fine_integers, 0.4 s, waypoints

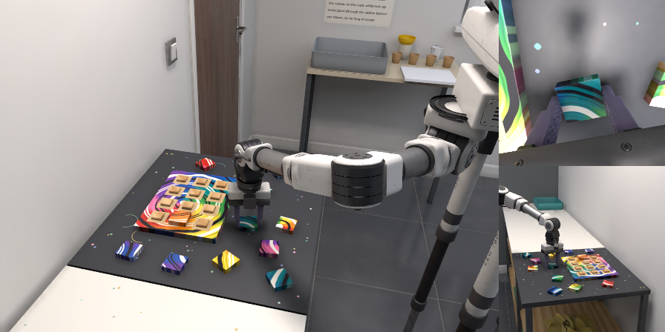R 705 43 16, 0 0 -100, -97 -26 0, 50. Base. Camera 529 919 749, 17 -83 -52, -98 -22 3
70476,4321,1569,24933,-19081,-70,4958,0,0,0

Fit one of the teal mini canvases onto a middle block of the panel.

70545,4249,3214,24940,-19084,-69,4790,-22,-6,0
